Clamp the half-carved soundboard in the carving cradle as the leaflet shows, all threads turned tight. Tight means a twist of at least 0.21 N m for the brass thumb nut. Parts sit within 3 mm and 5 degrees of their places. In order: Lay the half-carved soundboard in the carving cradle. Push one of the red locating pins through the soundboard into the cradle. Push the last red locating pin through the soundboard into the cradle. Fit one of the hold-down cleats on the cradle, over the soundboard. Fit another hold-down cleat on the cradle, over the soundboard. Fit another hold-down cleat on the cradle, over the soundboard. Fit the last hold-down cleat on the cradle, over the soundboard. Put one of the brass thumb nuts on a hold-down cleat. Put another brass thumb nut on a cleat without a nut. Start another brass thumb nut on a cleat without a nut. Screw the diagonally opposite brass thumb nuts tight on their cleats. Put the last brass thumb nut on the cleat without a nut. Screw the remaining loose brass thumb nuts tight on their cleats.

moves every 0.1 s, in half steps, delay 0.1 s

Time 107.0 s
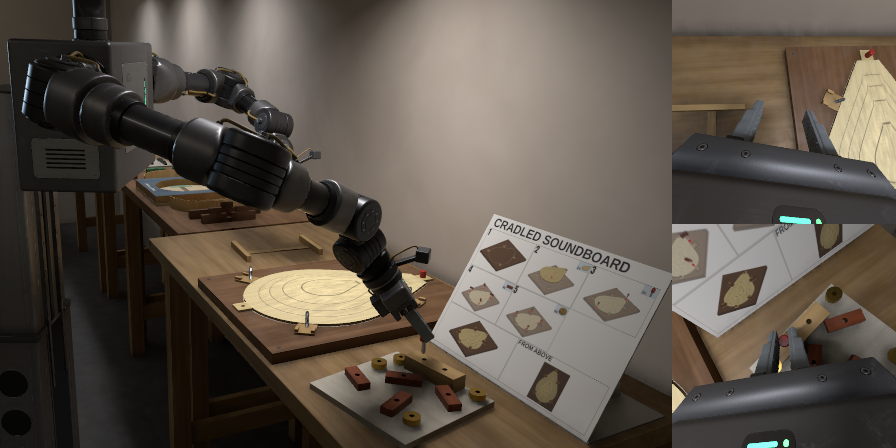C515 R544626535562579506509500400015e469543485 L492613700559580512520500402056e418532742

R412464552499476502500
R400484560499472502500
R395498561500470500500
R395502561500470500500
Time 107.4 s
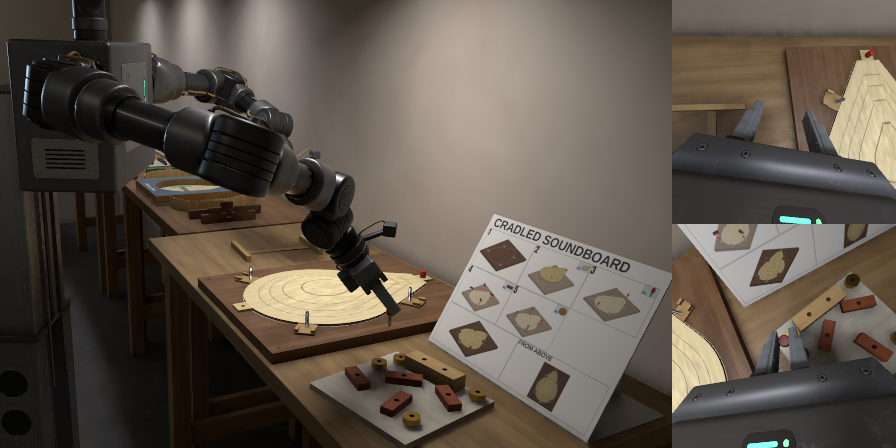C515 R527619546559579515525499403015e467538480 L491613700559580512520500402056e418532742

R394502563499472502500
R394500565499472502500e503506508
R394502565500470500500e504508510
R394502563502470501500
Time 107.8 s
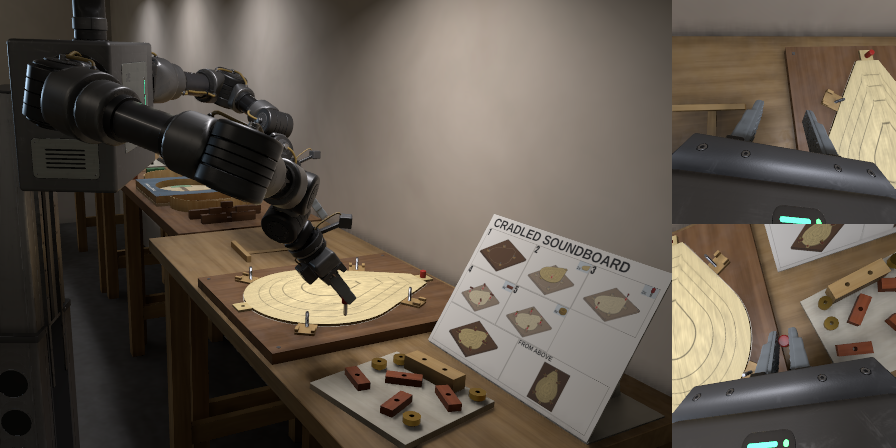C515 R506619558555579526544499410015e466540479 L492612700559580512520500402056e418532742

R393502562501470503500
R393500562501470503500
R395500561502472501500
R392500564502472501500e519522549
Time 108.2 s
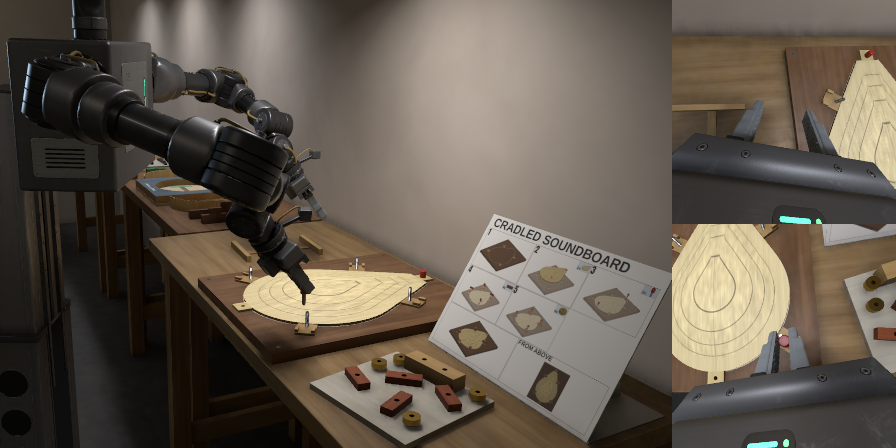C515 R485619571548579538561500421015e467543483 L491613700559580512520500402056e418531742

R394500563500472500500e525518564
R393500562500470500500e525516577
R393504560500470500500
R399508558500472500500
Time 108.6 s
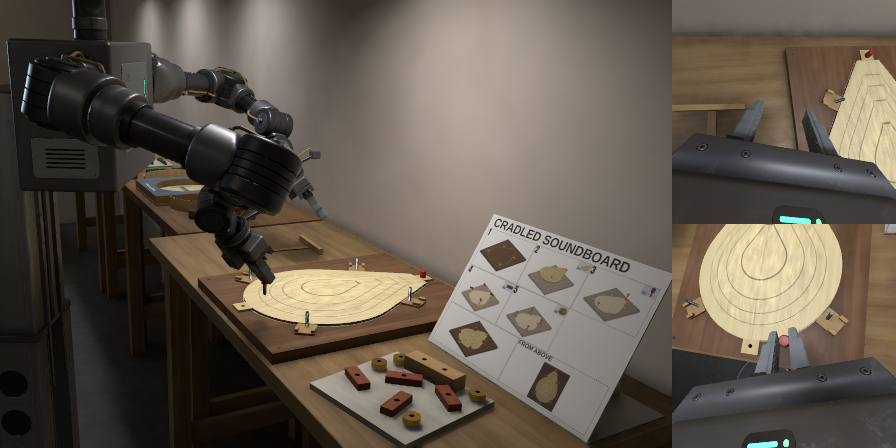C515 R463619583540579547576500435015e472547495 L491613700559580512520500402056e418532742

R415522549500478500500
R440538536500484500500
R464546520500490500500
R485540505
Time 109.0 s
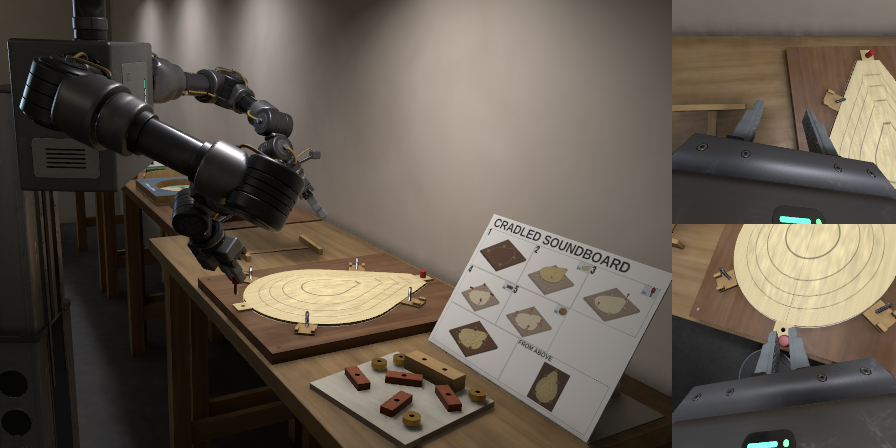C515 R448625592533579551584500446015e472557507 L491613700559580512520500402056e418532742

R497524497
R502510496
R502502501
hold
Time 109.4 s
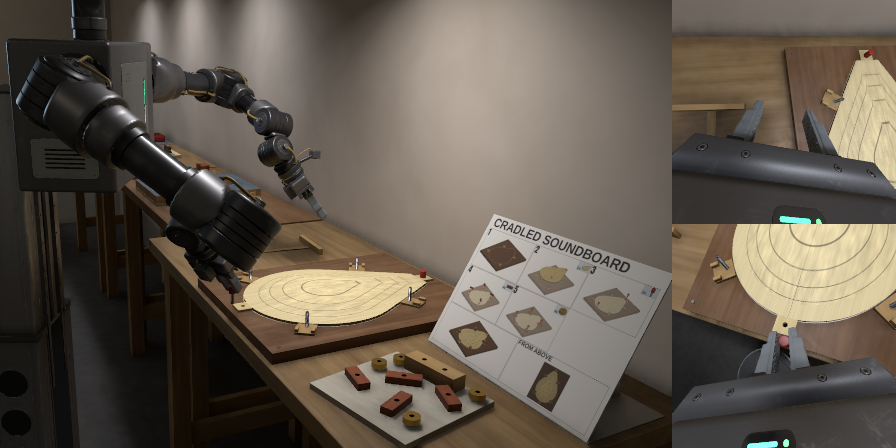C515 R447629592532579552585500447015e463570499 L491612700559580512520500402056e418531742

hold
hold
hold
hold
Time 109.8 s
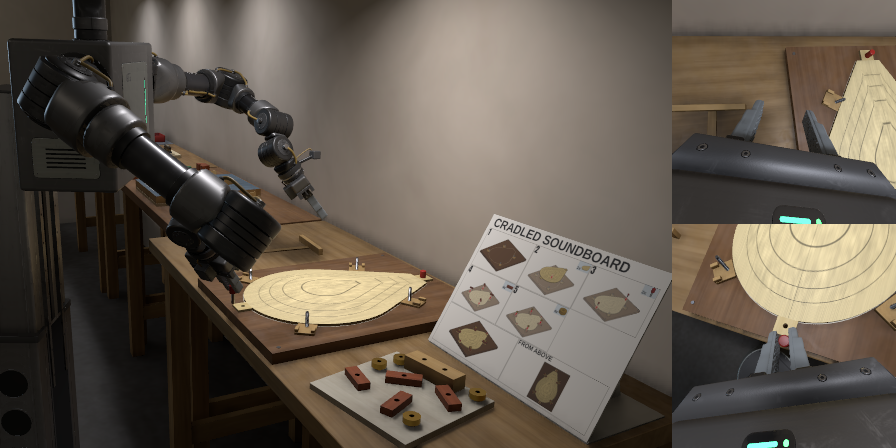C515 R447629593532579552585500447015e463570499 L491613700559580512520500402056e418532742

R505502509
R512502518
R517504527
R520506530
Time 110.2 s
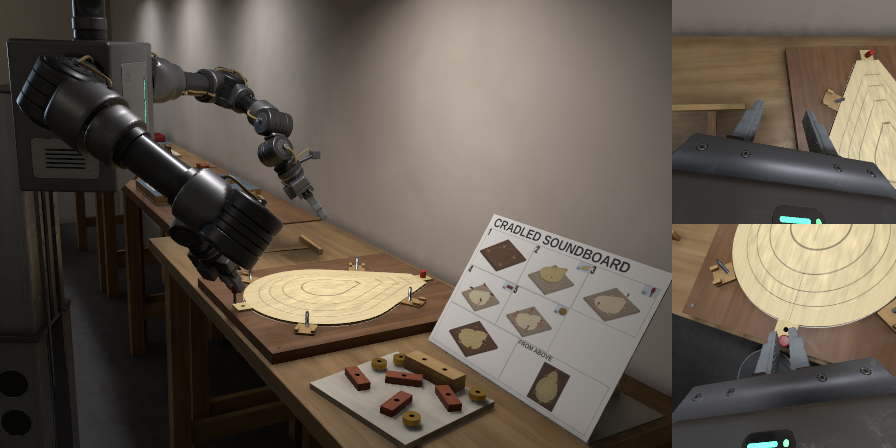C515 R449629595533579552585500447015e464570500 L491613700559580512520500402056e418532742

R515504526
R510502517
R505506509
R504512502
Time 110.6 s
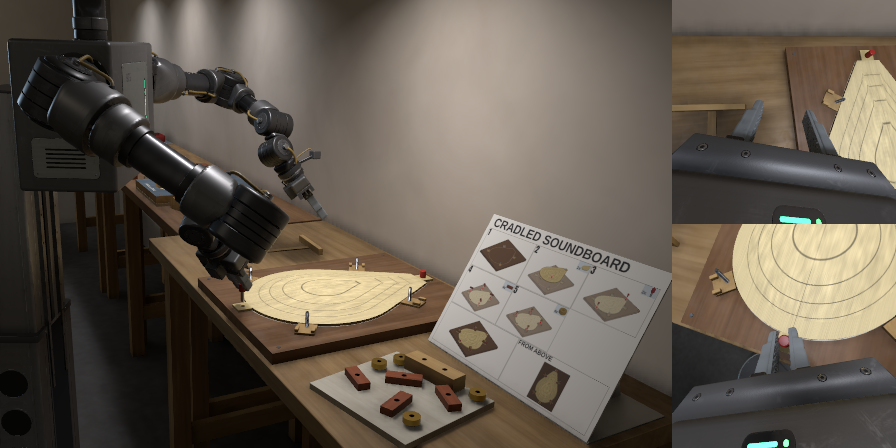C515 R451630599532579552585500447015e466569506 L491613700559580512520500402056e418532742

R501514498
R499514497
R498516499
R500516500
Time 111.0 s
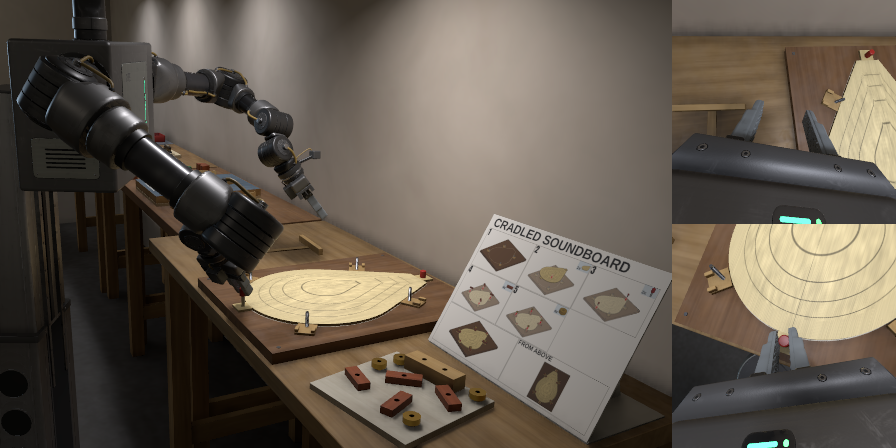C515 R452633599532579552585500447015e464572504 L491613700559580512520500402056e418532742

R500518500
R500526500
R500530500
R501530498
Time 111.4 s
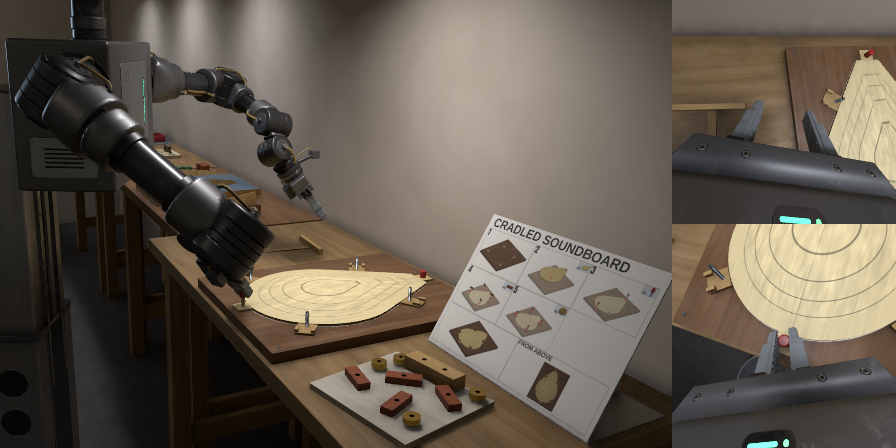C515 R452635600533578553585500447015e461575502 L491612700559579512520500402056e418531742

hold
hold
hold
R501520498497500501512
hold
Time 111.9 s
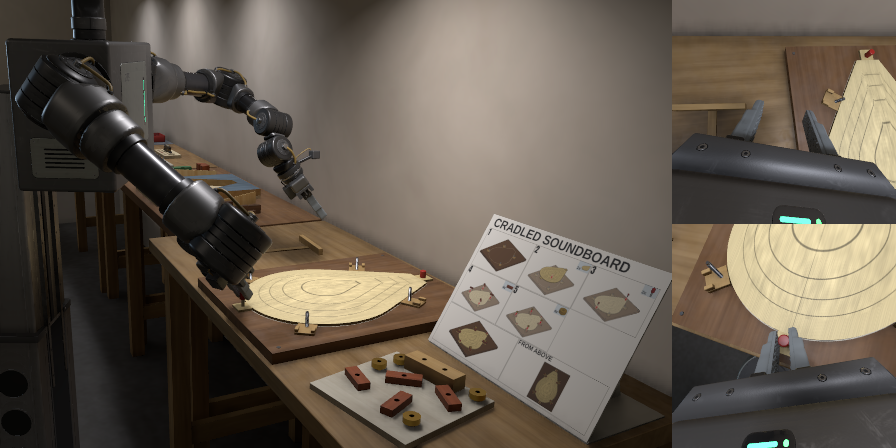C515 R452636600533578553585500447015e460576501 L491612700559580512520500402056e418532742

hold
R502512501
R500496500497500501500
R498478499
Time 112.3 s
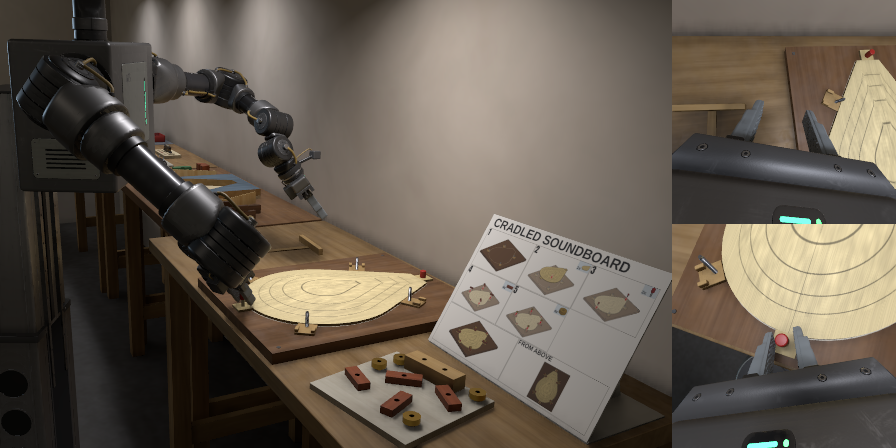C515 R452638600533578553585500447027e459577500 L492613700559580512520500402056e418532742

R498462499
R499458497
R501464498
R501480498
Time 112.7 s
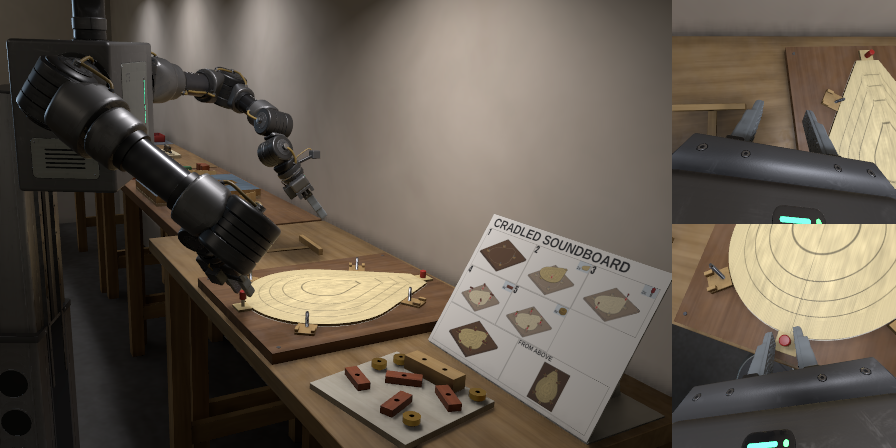C515 R451632599533579552585500447027e464572504 L491612700559580512520500402056e418531742

R500492500
hold
hold
hold
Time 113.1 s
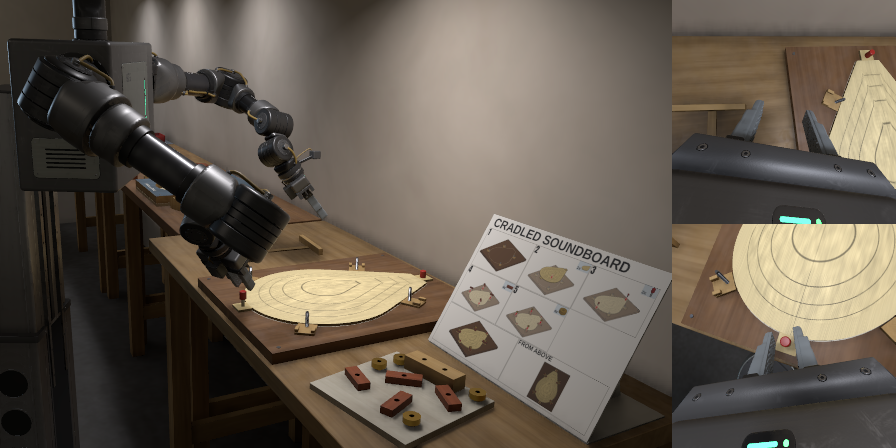C515 R452630599533579552585500447027e466569506 L491613700559580512520500402056e418531742

R500500500500500500474
hold
hold
hold
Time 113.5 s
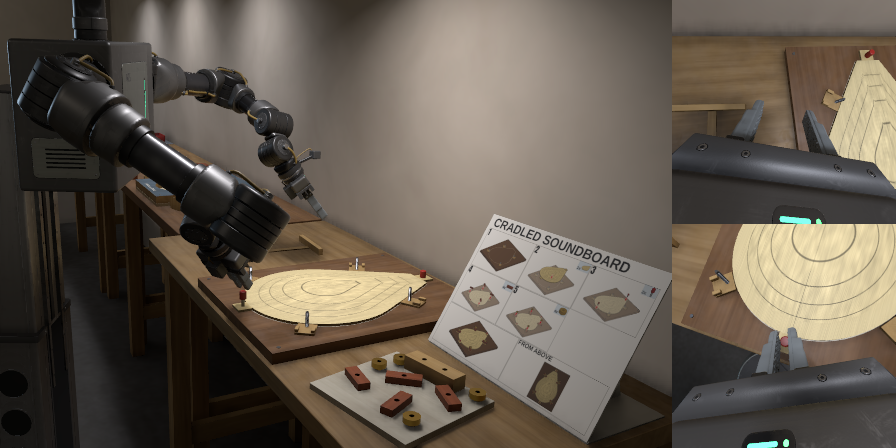C515 R452630599533579552585500447005e466569506 L491613700559580512520500402056e418531742

hold
hold
R500504500
R500512500
R498518499e487516484
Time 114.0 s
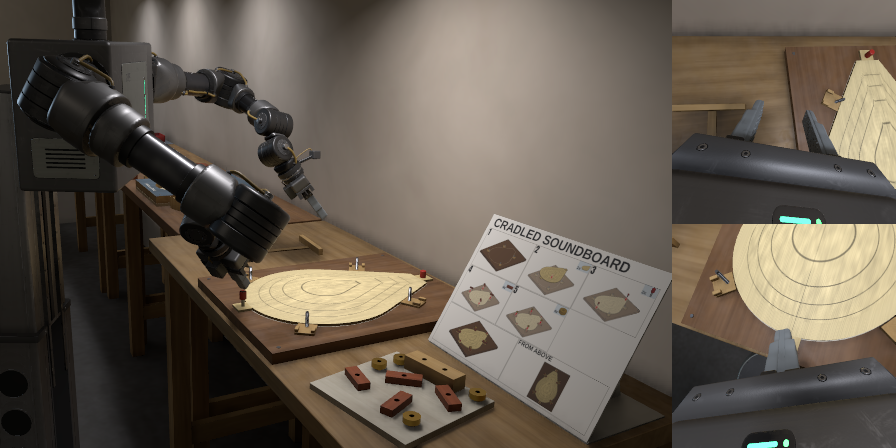C515 R452630599533579552585500447000e466569506 L491613700559580512520500402056e418531742

R499520497
R499524497
R499530497
R503536499
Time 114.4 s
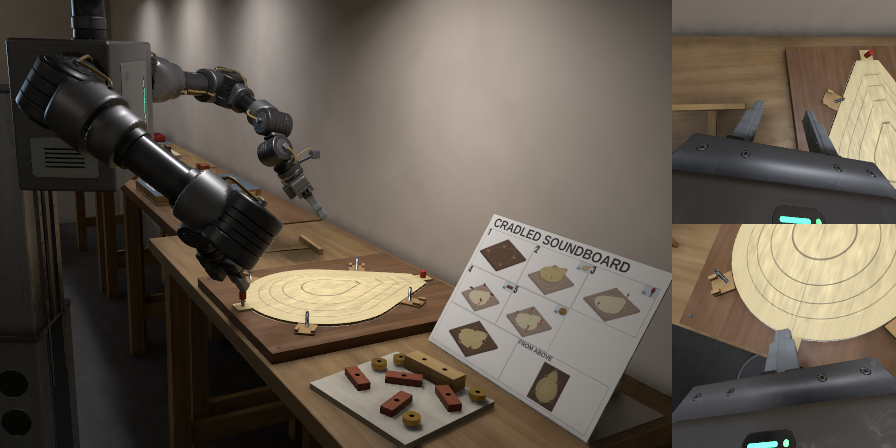C515 R451631599533578553585500447000e464572503 L491612700559579512520500402056e418531742

R503538499
R503538499
R501538498
R499534497
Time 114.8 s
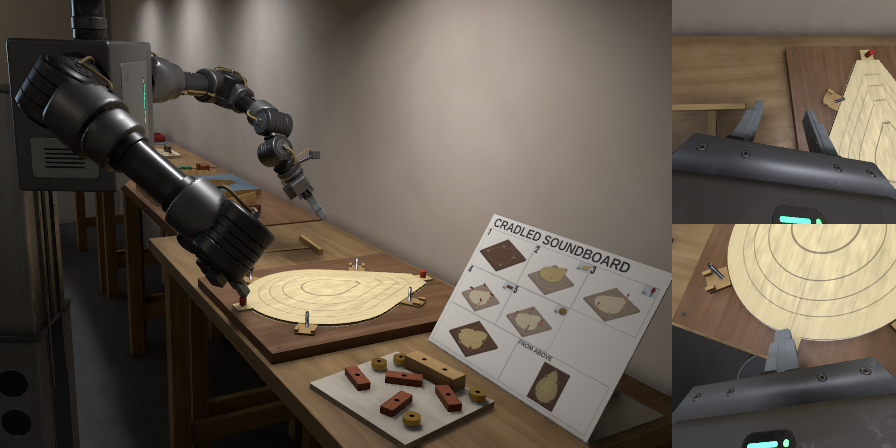C515 R452635599533578553585500447000e461575501 L491613700559580512520500402056e418531742

hold
R499526497
R499518497
R499512497
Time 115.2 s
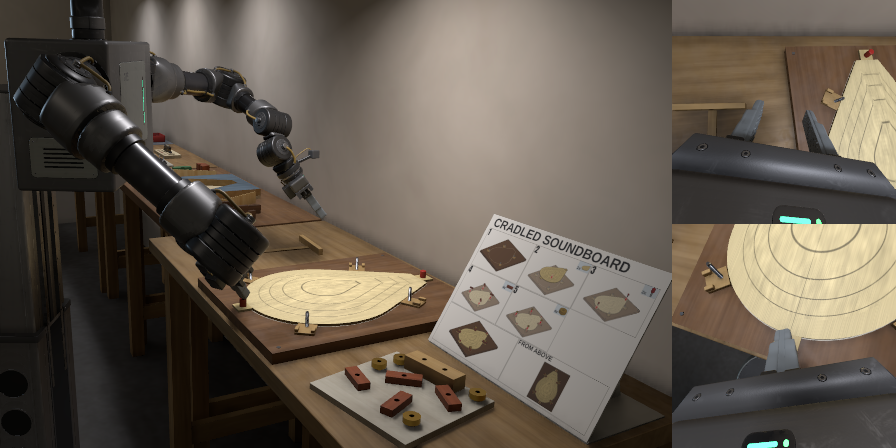C515 R452635599534577554585500447000e459576500 L491612700560579512520500402056e418531742

R499506497
R499502497
hold
hold
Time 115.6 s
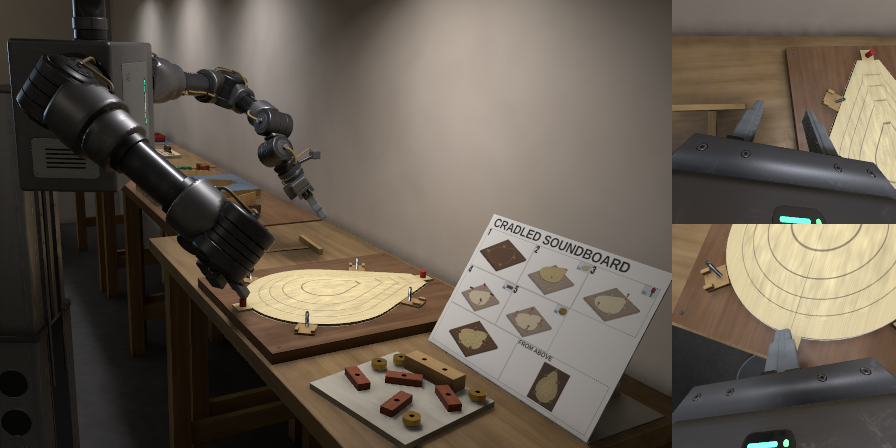C515 R452635599533579552585500447000e461575502 L491613700559580512520500402056e418532742

hold
R503478497499502502540
R513456488499506502540
R543452470501518503540
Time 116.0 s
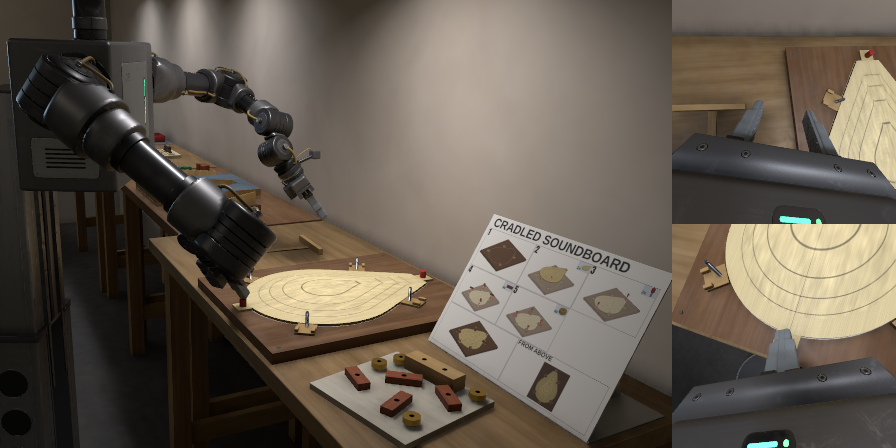C515 R451634599533579552585500447000e462574502 L491612700559580512520500402056e418531742

R566468449500530504540
R581482434500538504540
R585492425500540504540
R583500419500542504530
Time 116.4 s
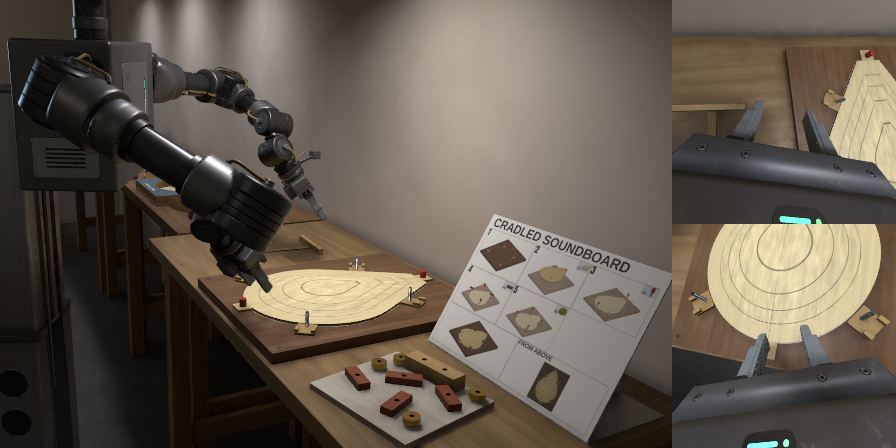C515 R463627590539579546574502433052e468562500 L491613700559580512520500402056e418531742

R575502418498542504500e500466457
R566502417497540503500e502462468
R556502415496540505500
R553502414494542504500
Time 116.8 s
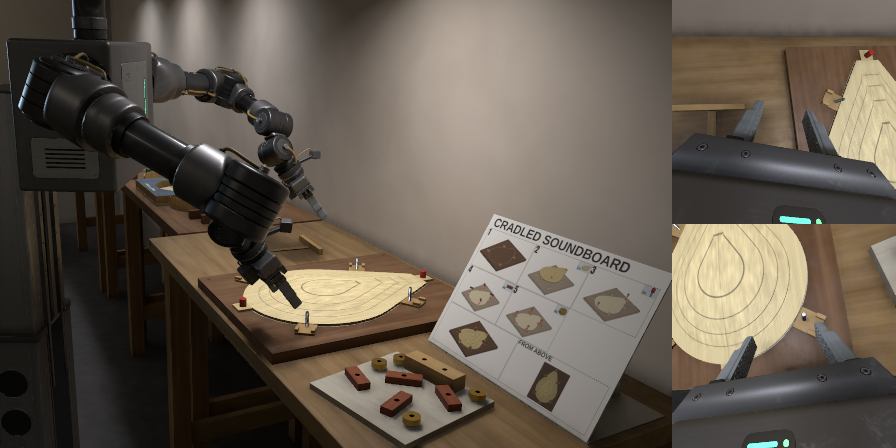C515 R478627574548581533552504415082e467555491 L491612700559580512520500402056e418531742

R549500412492542503500
R549502412493540501500
R551502413492540499500
R555502414492542499500
